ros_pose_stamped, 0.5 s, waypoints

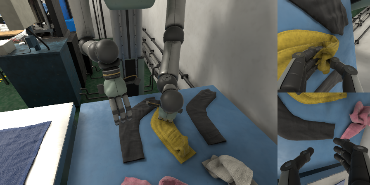R 525 -127 982, 37 6 -93, 92 14 37, 50, tips 0 -35 145, 23 32 146, 0 33 147, -23 33 146. L 452 95 871, -53 22 -82, -68 47 57, 7, tips 0 14 145, 23 -9 146, 0 -11 147, -23 -9 146. Base. Camera 898 -130 1378, -77 15 -62, 21 98 -2
right_pose: {position: {x: 0.5248, y: -0.1269, z: 0.9816}, orientation: {x: 0.638, y: 0.746, z: 0.145, w: 0.122}}
right_gripper: {position: 0.0496}
right_thumb: {thumb_x: 0.0000, thumb_y: -0.0345, thumb_z: 0.1453}
right_index: {index_x: 0.0230, index_y: 0.0323, index_z: 0.1463}
right_middle: {middle_x: 0.0000, middle_y: 0.0328, middle_z: 0.1466}
right_ring: {ring_x: -0.0230, ring_y: 0.0333, ring_z: 0.1464}
left_pose: {position: {x: 0.4522, y: 0.0954, z: 0.8710}, orientation: {x: 0.459, y: -0.836, z: -0.236, w: 0.188}}
left_gripper: {position: 0.0072}
left_thumb: {thumb_x: 0.0000, thumb_y: 0.0143, thumb_z: 0.1454}
left_index: {index_x: 0.0230, index_y: -0.0095, index_z: 0.1464}
left_middle: {middle_x: 0.0000, middle_y: -0.0107, middle_z: 0.1473}
left_ring: {ring_x: -0.0230, ring_y: -0.0092, ring_z: 0.1464}
base: {forward: 0.0000, left: 0.0000, turn_left: 0.000}

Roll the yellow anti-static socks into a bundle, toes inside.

right_pose: {position: {x: 0.5249, y: -0.1269, z: 0.9815}, orientation: {x: 0.638, y: 0.746, z: 0.145, w: 0.122}}
right_gripper: {position: 0.0500}
right_thumb: {thumb_x: 0.0000, thumb_y: -0.0350, thumb_z: 0.1450}
right_index: {index_x: 0.0230, index_y: 0.0330, index_z: 0.1462}
right_middle: {middle_x: 0.0000, middle_y: 0.0330, middle_z: 0.1464}
right_ring: {ring_x: -0.0230, ring_y: 0.0334, ring_z: 0.1463}
left_pose: {position: {x: 0.4529, y: 0.0964, z: 0.8702}, orientation: {x: 0.459, y: -0.836, z: -0.235, w: 0.187}}
left_gripper: {position: 0.0030}
left_thumb: {thumb_x: 0.0000, thumb_y: 0.0124, thumb_z: 0.1449}
left_index: {index_x: 0.0230, index_y: -0.0094, index_z: 0.1464}
left_middle: {middle_x: 0.0000, middle_y: -0.0086, middle_z: 0.1467}
left_ring: {ring_x: -0.0230, ring_y: -0.0094, ring_z: 0.1464}
base: {forward: 0.0002, left: 0.0000, turn_left: 0.000}
